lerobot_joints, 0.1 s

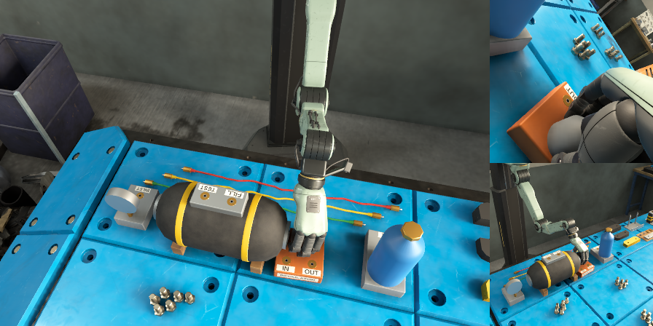R joints 8 31 92 -4 -84 -14, 752 -100 861, 2 -20 -98, 100 2 1, 47, tips 20 22 149, 28 87 150, 5 88 150, -16 80 145. Torso joints 545. Base. Camera 1201 -238 1790, -60 -1 -80, 2 100 -3
{"j1.pos": 7.9, "j2.pos": 31.5, "j3.pos": 91.7, "j4.pos": -3.6, "j5.pos": -84.1, "j6.pos": -13.9, "grip.pos": 40, "thumb_x.pos": 19.5, "thumb_y.pos": 21.7, "thumb_z.pos": 148.5, "index_x.pos": 27.6, "index_y.pos": 87.3, "index_z.pos": 149.9, "middle_x.pos": 5.2, "middle_y.pos": 87.6, "middle_z.pos": 149.9, "ring_x.pos": -16.0, "ring_y.pos": 80.2, "ring_z.pos": 145.3, "t1.pos": 544.9, "forward.pos": 0.0, "left.pos": 0.0, "turn_left.pos": 0.0}

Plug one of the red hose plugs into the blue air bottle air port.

{"j1.pos": 7.8, "j2.pos": 31.8, "j3.pos": 91.4, "j4.pos": -3.7, "j5.pos": -84.7, "j6.pos": -14.1, "grip.pos": 28, "thumb_x.pos": 24.1, "thumb_y.pos": 68.3, "thumb_z.pos": 132.5, "index_x.pos": 26.7, "index_y.pos": 57.3, "index_z.pos": 140.9, "middle_x.pos": 5.9, "middle_y.pos": 71.1, "middle_z.pos": 144.8, "ring_x.pos": -16.1, "ring_y.pos": 80.0, "ring_z.pos": 145.3, "t1.pos": 544.7, "forward.pos": 0.0, "left.pos": 0.0, "turn_left.pos": 0.0}
